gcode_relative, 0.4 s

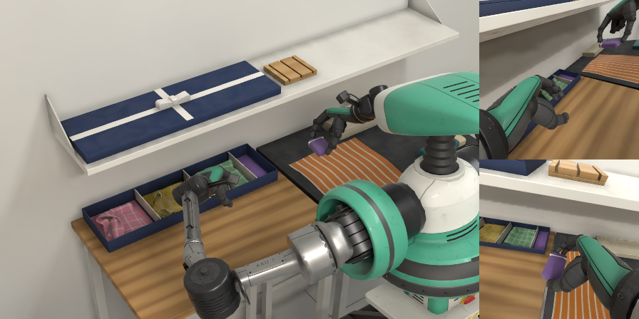R 517 -91 966, 8 46 -88, 98 -21 -2, 65, tips 15 6 124, 24 86 125, 6 87 125, -10 42 57, -22 41 52. L 518 210 915, 0 -48 -88, -82 50 -27, 35, tips 15 -22 124, 24 -72 125, 6 -72 125, -10 -40 66, -21 -39 59. Base. Camera -701 983 2119, 67 -44 -60, -55 -83 0

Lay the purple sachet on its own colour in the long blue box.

T1 G91 G1 X56.2 Y54.1 Z-61.8 A1.1 B-6.0 C6.4 S50.2
T2 G91 G1 X0.0 Y0.0 Z0.0 A0.0 B0.0 C0.0 S35.3
